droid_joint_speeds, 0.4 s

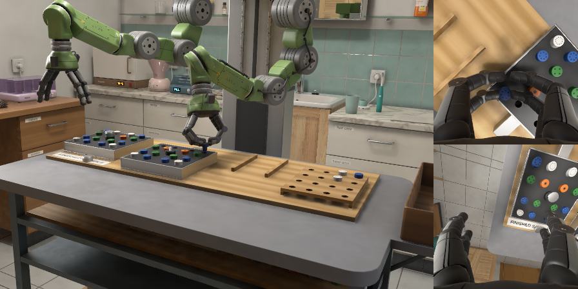R joints 19 22 66 26 119 149 -4, 581 -365 171, 0 0 -100, -26 97 0, 126, tips 18 -74 147, 18 74 147, -18 74 147, -18 -74 147. L joints -24 -15 57 73 108 135 -78, 502 106 69, 26 27 -93, 72 -70 0, 5, tips 18 13 128, 18 -8 127, -18 -17 130, -18 15 130. Torso joints 699. Base. Camera 1613 719 390, -86 -45 -24, -47 88 3

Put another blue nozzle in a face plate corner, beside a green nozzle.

[0.00, 0.00, 0.00, 0.00, 0.00, 0.00, 0.00, 0.00, 0.000, 0.000, 0.000, 0.000, 0.000, 0.000, 0.000, 0.000, 0.000, 0.000, 0.000, 0.000, 0.00, 0.01, -0.04, 0.01, 0.03, -0.04, 0.04, 0.96, 0.000, 0.000, 0.000, 0.000, 0.000, 0.000, 0.000, 0.000, 0.000, 0.000, 0.000, 0.000, 0.000, 0.000, 0.000, 0.000]
